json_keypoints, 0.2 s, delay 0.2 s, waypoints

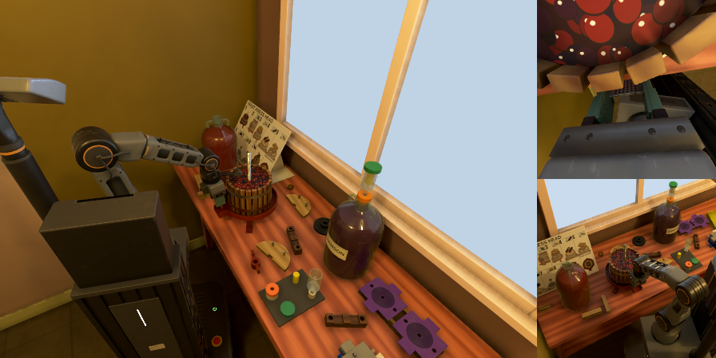R 168 -246 137, 4 -11 -99, -95 -31 0, 44. Base. Camera -679 -255 874, 77 -18 -61, -21 -98 2
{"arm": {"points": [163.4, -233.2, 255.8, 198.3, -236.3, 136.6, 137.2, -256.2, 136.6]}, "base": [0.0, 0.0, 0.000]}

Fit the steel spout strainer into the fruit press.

{"arm": {"points": [162.7, -235.2, 246.4, 193.3, -239.5, 127.3, 142.1, -257.2, 127.1]}, "base": [-0.5, 0.0, 0.000]}
